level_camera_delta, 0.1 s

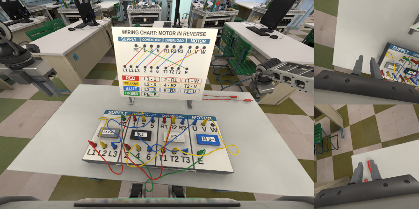R 572 414 434, 50 85 16, -4 21 -98, 21. L -401 282 294, 0 100 0, 100 0 1, 21. Base. Head 0 50. Camera 499, 0 77 64, 100 0 0

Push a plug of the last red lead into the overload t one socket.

R500506500500500500500 L500500500 B500500500 E499500
